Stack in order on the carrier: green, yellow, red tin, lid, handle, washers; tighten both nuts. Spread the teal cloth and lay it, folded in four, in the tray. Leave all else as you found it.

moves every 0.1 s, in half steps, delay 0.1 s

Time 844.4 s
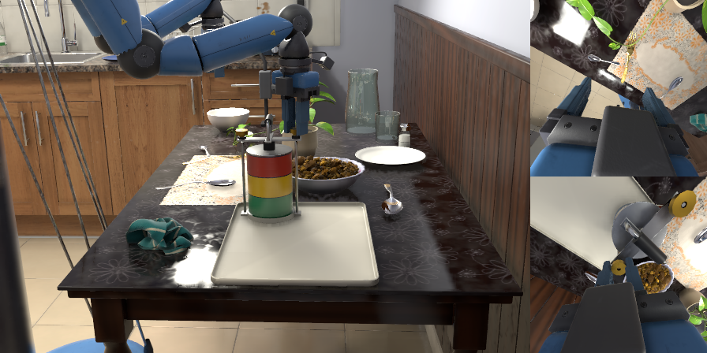C517 R516580595500600500436500576026e440532574 L464566730500600500531500405094e402532687

hold
hold
hold
R500500500498500501512
hold
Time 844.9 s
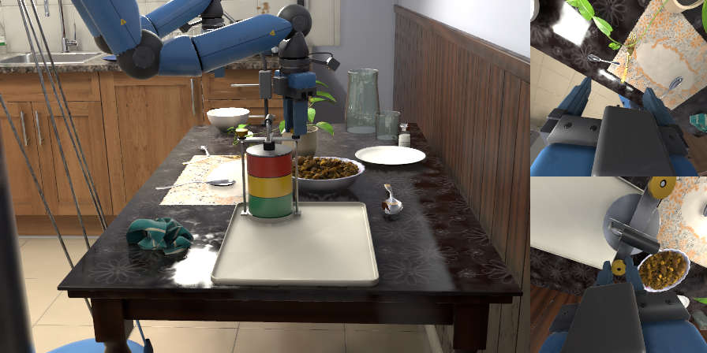C517 R516580595500600501452500588026e440533573 L464566730500600500531500405094e402532687

hold
hold
hold
hold
R497500500500474500500
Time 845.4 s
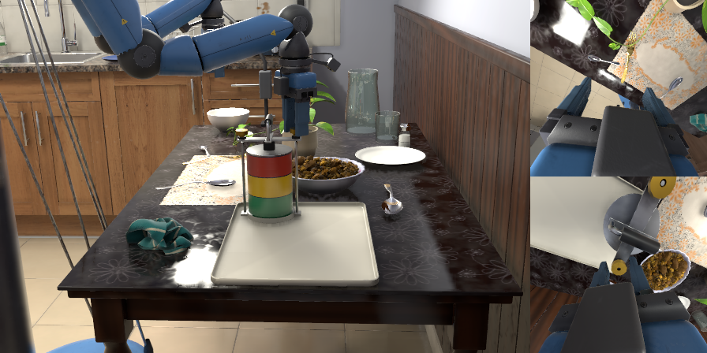C517 R516580595500600500452500588038e440532574 L464566730500600500531500405094e402532687

R497500500500426500500
R500498500500394500500
R500498500500382500500
R500500500500382500500
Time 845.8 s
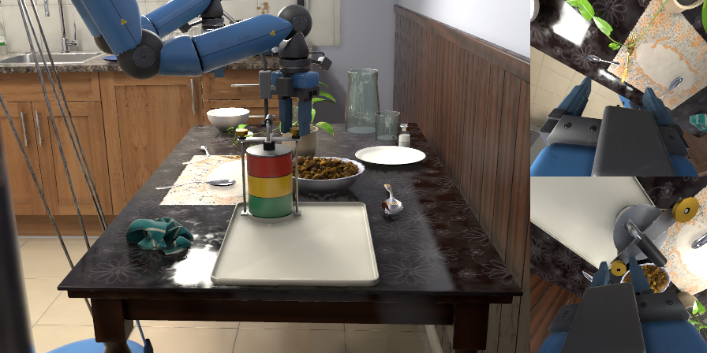C517 R516580595500600500417500556038e440533574 L464566730500600500531500405094e402532687

R500500500501382502500
R500500500500382500500
R500498500500382500500
R499500498500382500500
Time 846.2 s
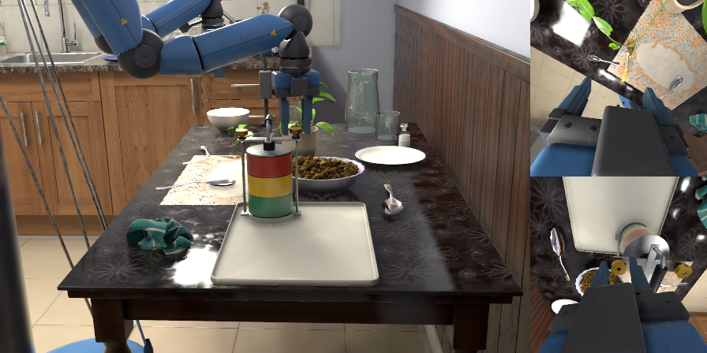C517 R516580595500600500405500470038e440532574 L464566730500600500531500405094e402532687

R500500500500382500500
R500500500500382500500
R500498500500382500500
R500498500500380500500
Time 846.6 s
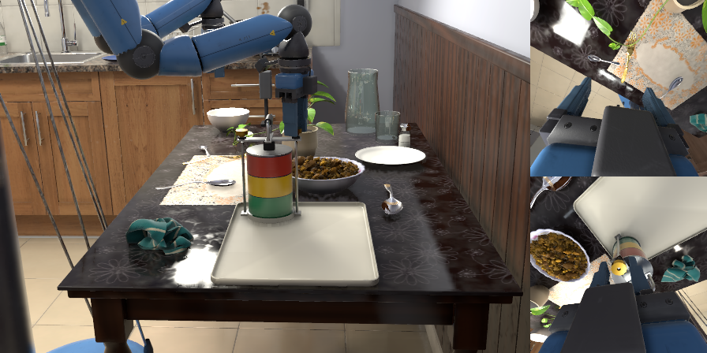C517 R516580595500600500464500407038e440533574 L464566730500600500531500405094e402532687

R500500500500382500500
R500500500500382500500
R499500498499382498500
R499500498499382498500
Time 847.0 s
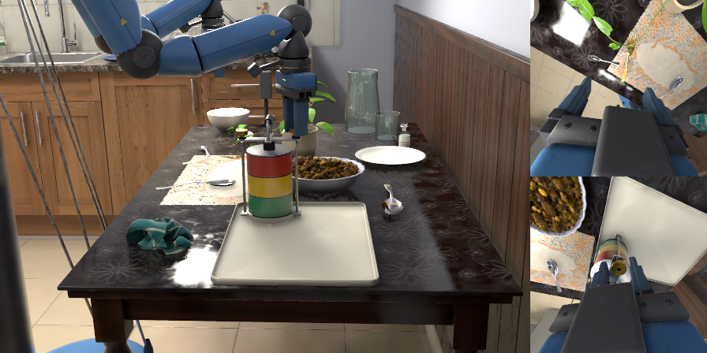C517 R516580595500600500551500414038e440533574 L464566730500600500531500405094e402532687

R500500500500382500500
R500498500500382500500
R500498500500382500500
R498500501500382500500
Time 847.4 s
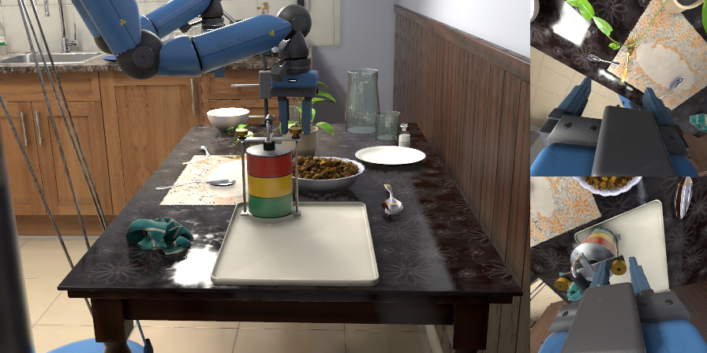C517 R516580595501600501599499486038e440533573 L464566730500600500531500405094e402532687

R500500500499382498500
R500500500499382498500
R500498500500382500500
R500498500500382500500
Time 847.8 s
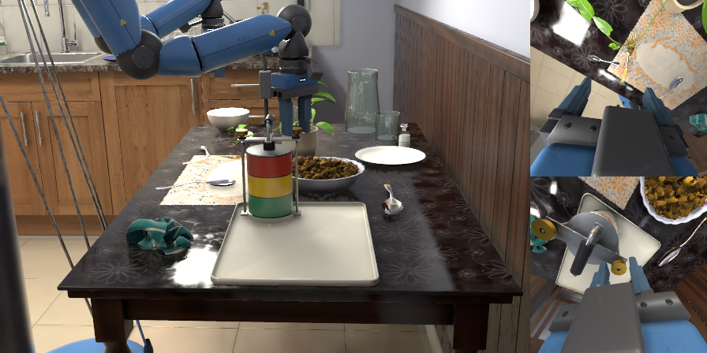C517 R516580595501600501573499569038e440533573 L464566730500600500531500405094e402532687

R499500498500382500500
R499500498500408500500
R500500500500456500500
hold
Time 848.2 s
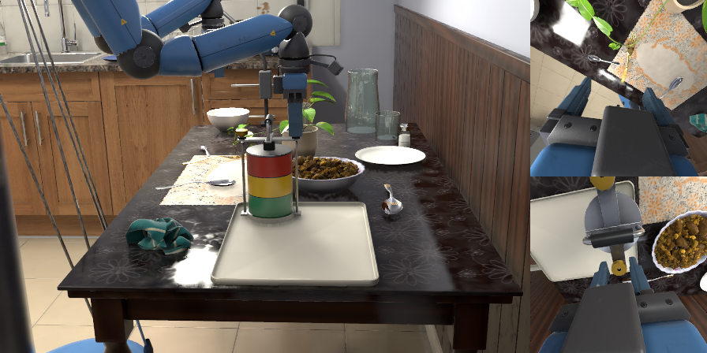C517 R516580595500600501500499600038e440533573 L464566730500600500531500405094e402532687

hold
hold
R500498500500500500478
hold
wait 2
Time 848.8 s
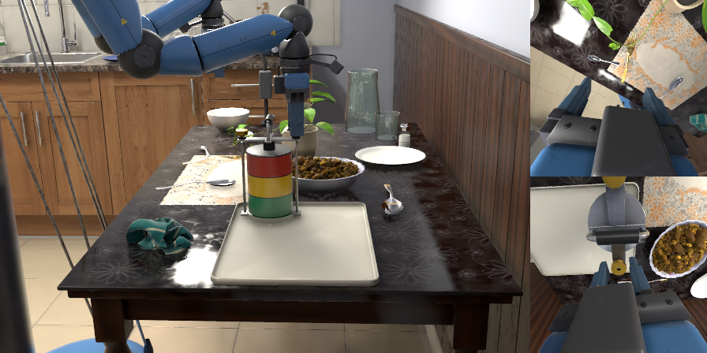C517 R516580595500600501495499600038e440532574 L464566730500600500531500405094e402532687

hold
hold
hold
hold
R497500500500526500500
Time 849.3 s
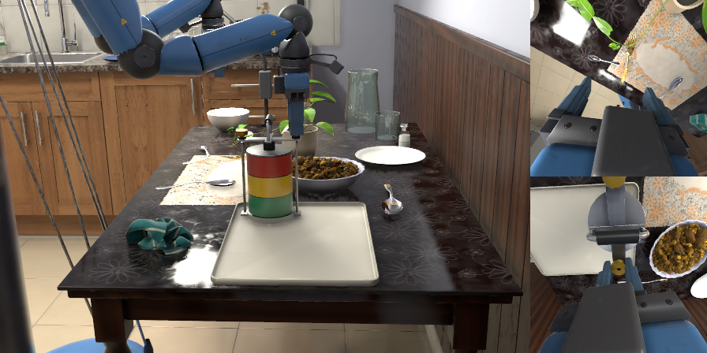C517 R516580595500600501495499600024e440532574 L464566730500600500531500405094e402532687

R497500500500574500500
R500500500500608500500
R500500500500616500500
R498500501500618500500
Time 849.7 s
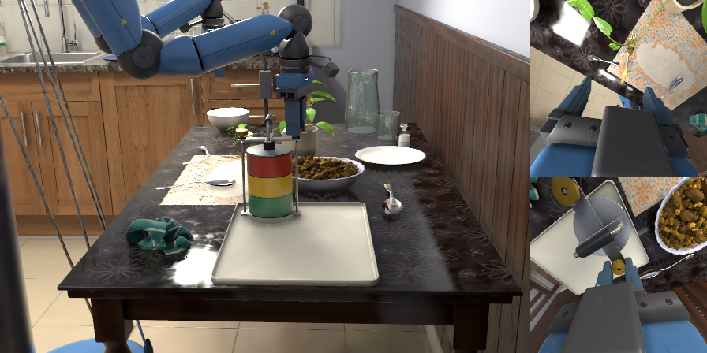C517 R516580595500600501551500586024e440533573 L464566730500600500531500405094e402532687

R500500500500618500500
R500500500500618500500
R500500500500618500500
R500500500500618500500
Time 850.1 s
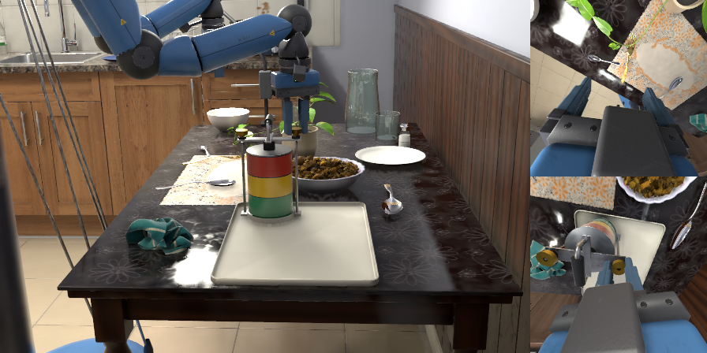C517 R516580595500600500599500514024e440533573 L464566730500600500531500405094e402532687

R500500500500618500500
R500500500500618500500
R500500500500618500500
R500500500500618500500
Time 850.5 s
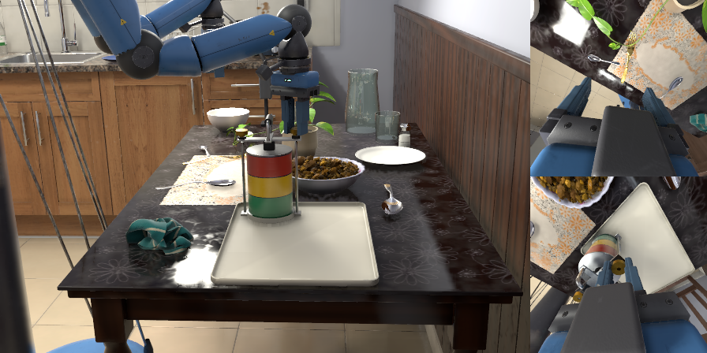C517 R516580595500600500573500431024e440533574 L464566730500600500532500405094e402532687

R500500500500620500500
R500500500500618500500
R500500500500618500500
R500500500500620500500
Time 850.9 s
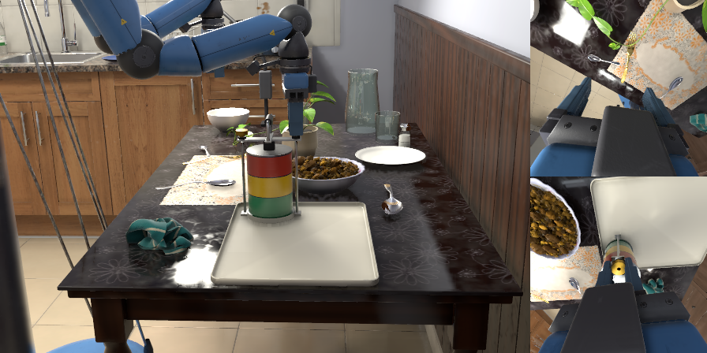C517 R516580595500600499491499400024e440533574 L464566730500600500531500405094e402532687

R500500500500620500500
R500500500500618500500
R499500498500618500500
R499500498500618500500
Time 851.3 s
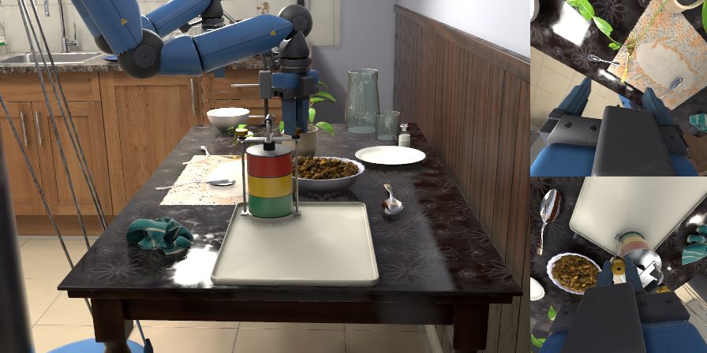C517 R516580595500600499416499445024e440532574 L464566730500600500531500405094e402532687

R500500500500618500500
R500500500500618500500
R499500498500618500500
R499500498500618500500
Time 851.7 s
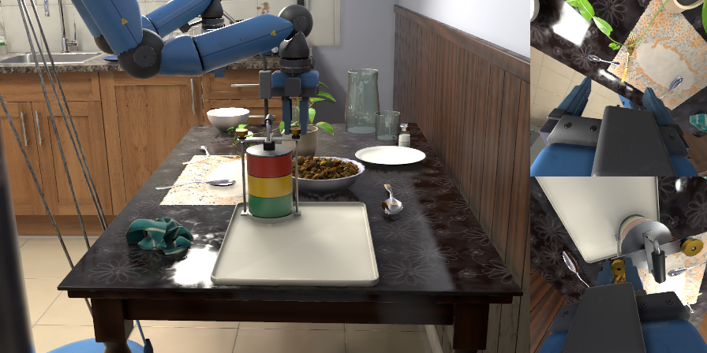C517 R516580595499600500405499531024e441532574 L464566730500600500531500405094e402532687

R500500500500620500500
R500500500500592500500
R497500500500544500500
hold
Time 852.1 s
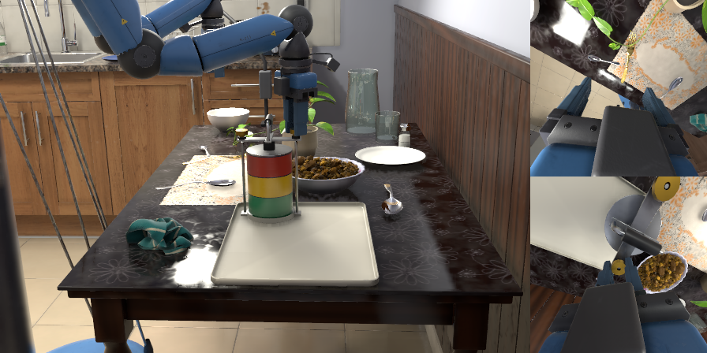C517 R516580595499600500451499587024e440532574 L464566730500600500531500405094e402532687

hold
R500500500500498500514
hold
hold
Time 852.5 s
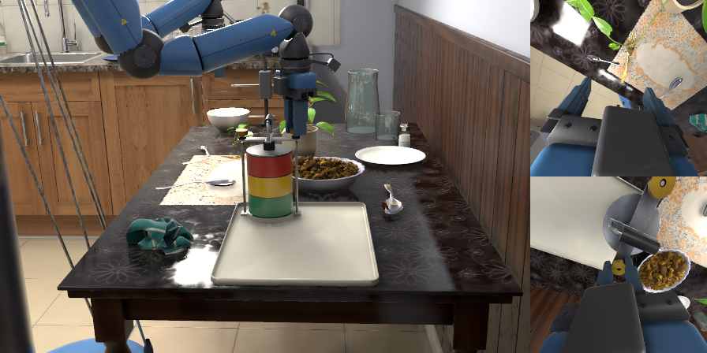C517 R516580595499600500452499588024e440532574 L464566730500600500531500405094e402532687

hold
hold
hold
hold
hold
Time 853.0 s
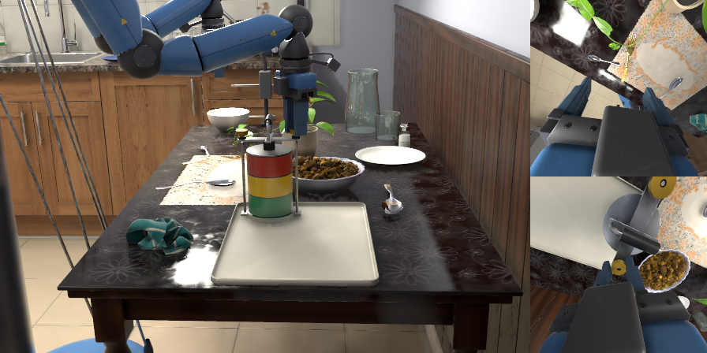C517 R516580595499600500452500588035e440532574 L464566730500600500531500405094e402532687

R499500498500492500500
R499500498500452500500
R500500500500406500500
R500500500500386500500
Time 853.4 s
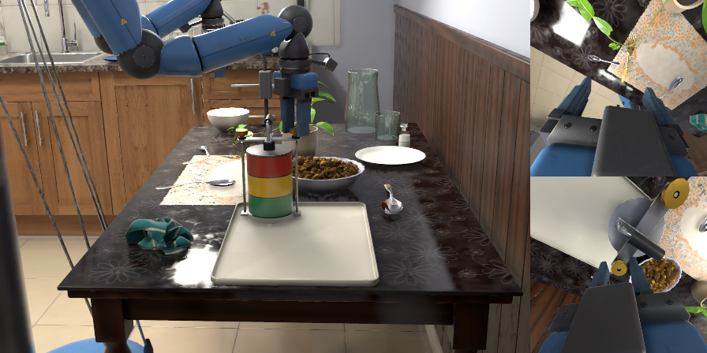C517 R516581595499600500431499573038e440532574 L464566730500600500531500405094e402532687

R500498500500382500500
R498498501500382500500
R498500501500382500500
R500500500500382500500
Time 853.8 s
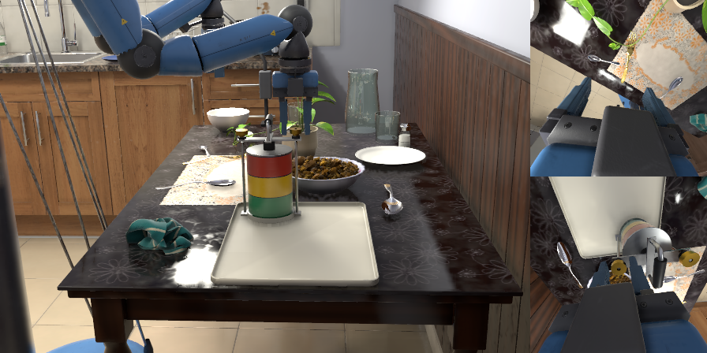C517 R516580595499600500400499492038e440532574 L464566730500600500531500405094e402532687

R500500500500382500500
R500500500500380500500
R499500498500380500500
R499498498500382500500
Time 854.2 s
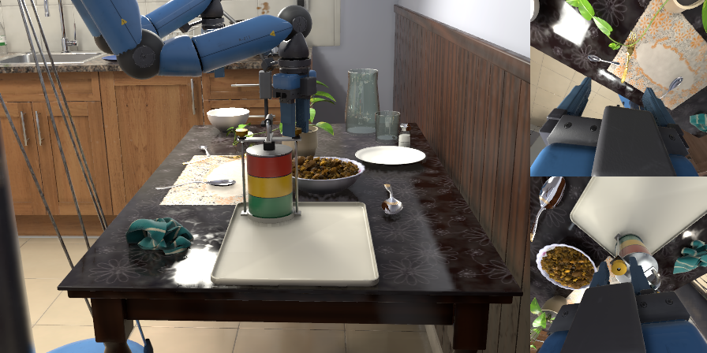C517 R516581595500600499445500417038e440533574 L464566730500600500531500405094e402532687

R500498500500382500500
R500500500500382500500
R500500500500382500500
R500500500500382500500
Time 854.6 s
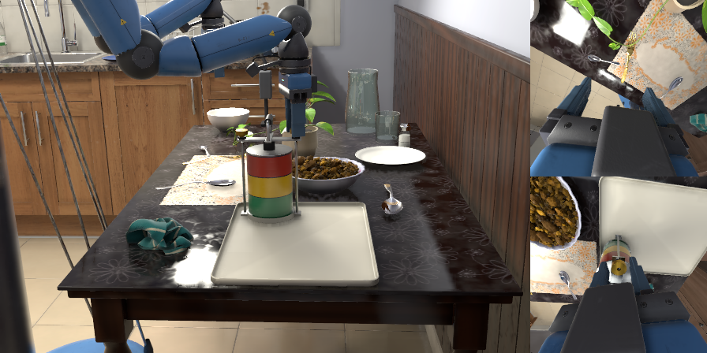C517 R516581595500600500530500405038e440533574 L464566730500600500531500405094e402532687

R500498500500382500500
R500498500499382498500
R500500500499380498500
R500500500500380500500
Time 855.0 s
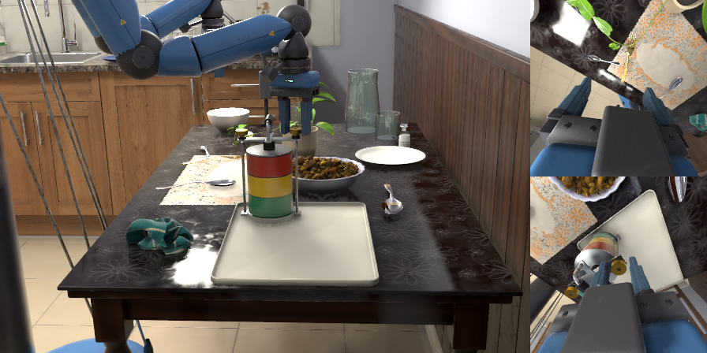C517 R516580595501600500594499465038e440533573 L464566730500600500531500405094e402532687

R500500500500382500500
R500500500500382500500
R497500500500382500500
R499498498499382498500
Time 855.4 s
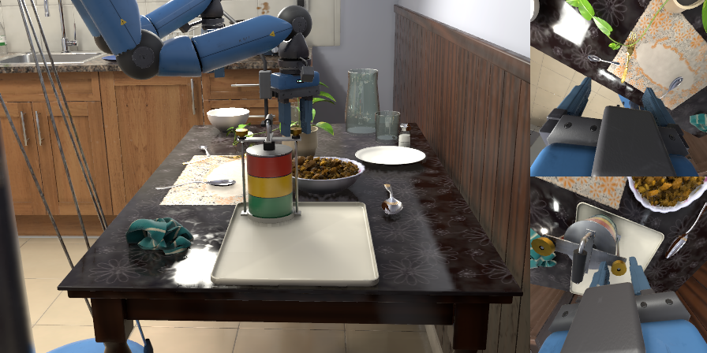C517 R516581595500600501586499551038e440533573 L464566730500600500531500405094e402532687

R500498500499382498500
R500500500500382500500
R500500500500390500500
R500500500500432500500
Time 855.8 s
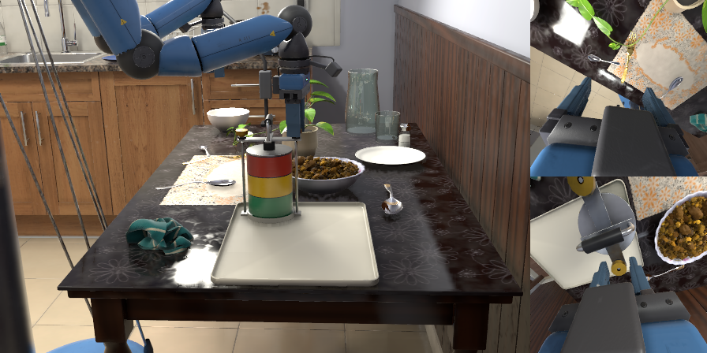C517 R516581595500600501514499599038e440533573 L464566730500600500531500405094e402532687

R500498500500476500500
hold
hold
R500500500500500500478
hold
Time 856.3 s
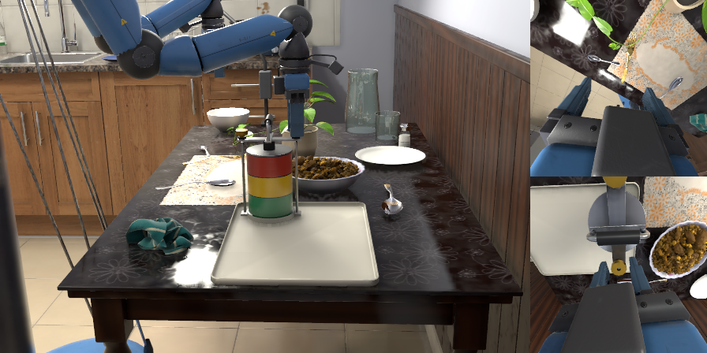C517 R516580595500600501494499600038e440533573 L464566730500600500531500405094e402532687

hold
hold
hold
hold
